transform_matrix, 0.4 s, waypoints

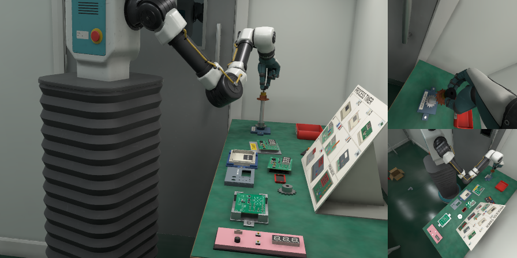R 513 -368 189, 0 0 -100, 99 12 0, 23, tips 16 28 124, 24 65 125, 6 67 125, -10 40 63, -21 40 57. Base. Camera -1214 -1017 464, 85 47 -25, 49 -87 4
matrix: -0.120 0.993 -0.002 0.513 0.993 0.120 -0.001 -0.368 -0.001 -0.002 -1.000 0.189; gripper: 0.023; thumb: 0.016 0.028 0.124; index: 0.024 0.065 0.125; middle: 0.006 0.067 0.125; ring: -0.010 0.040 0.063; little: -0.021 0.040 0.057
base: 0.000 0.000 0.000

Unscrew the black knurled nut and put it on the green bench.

matrix: -0.118 0.993 0.001 0.504 0.993 0.118 0.002 -0.361 0.001 0.001 -1.000 0.214; gripper: 0.009; thumb: 0.016 0.047 0.117; index: 0.022 0.055 0.122; middle: 0.006 0.056 0.121; ring: -0.010 0.040 0.059; little: -0.021 0.040 0.054
base: 0.000 0.000 -0.001
